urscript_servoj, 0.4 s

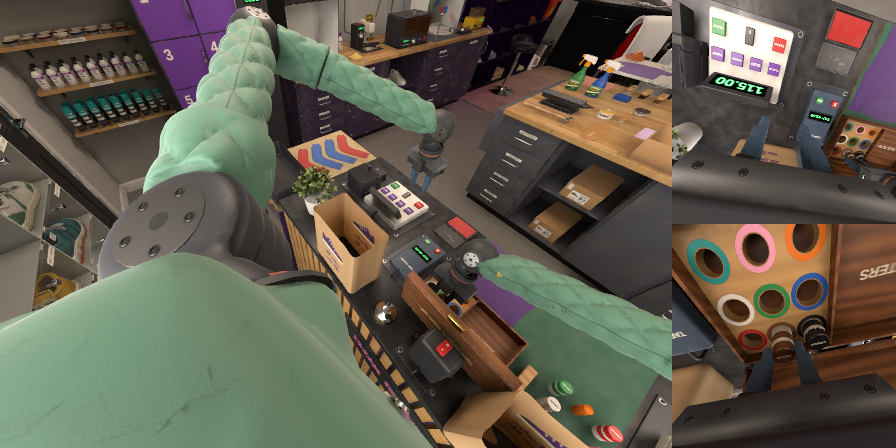R joints 73 14 -108 100 -91 72 87, 532 140 955, -34 1 -94, -3 -100 0, 29. L joints 105 64 -124 109 89 -68 44, 703 430 1133, 0 0 -100, 0 -100 0, 40. Torso joints 939. Base. Head 55 50. Camera 110 70 1693, 36 52 -77, 82 -57 -1
servoj([1.2687, 0.2460, -1.8771, 1.7503, -1.5861, 1.2587, 1.5266]) # right
rq_move(188) # right
servoj([1.8289, 1.1225, -2.1694, 1.9109, 1.5493, -1.1877, 0.7607]) # left
rq_move(163) # left
set_torso([0.939])
set_base([0.000, 0.000, 0.0000])
set_head([0.9592, 0.8722])

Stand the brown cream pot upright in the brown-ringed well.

servoj([1.2601, 0.2444, -1.8818, 1.7399, -1.5932, 1.2531, 1.5206]) # right
rq_move(194) # right
set_base([0.000, 0.000, 0.0001])
